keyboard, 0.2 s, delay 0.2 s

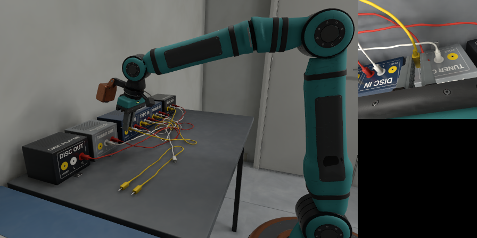R -189 289 843, -23 97 12, -42 1 -91, 12. Camera 1198, 0 29 96, 100 -1 0

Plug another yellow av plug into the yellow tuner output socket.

> a12 f17 s9 q1 x12
